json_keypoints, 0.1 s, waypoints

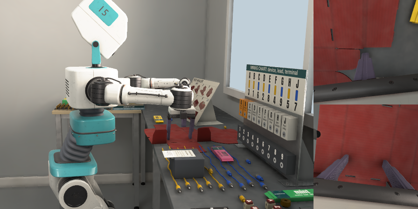R 477 -50 17, 4 24 -97, 99 -17 0, 106. L 622 198 13, 2 4 -100, -1 100 4, 0. Base. Camera -186 -1462 444, 35 92 -16, 94 -35 1
{"right": {"points": [471.7, -79.5, 133.5, 414.6, -40.1, 17.1, 538.8, -60.8, 17.2]}, "left": {"points": [619.9, 193.3, 132.4, 621.6, 207.7, 12.9, 621.8, 187.8, 12.2]}, "base": [0.0, 0.0, 0.000]}

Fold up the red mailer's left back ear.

{"right": {"points": [471.8, -79.7, 115.9, 414.1, -41.0, -0.6, 538.6, -62.0, -0.8]}, "left": {"points": [619.0, 184.6, 129.4, 621.1, 198.8, 9.9, 621.1, 178.6, 9.2]}, "base": [0.1, 0.1, 0.000]}
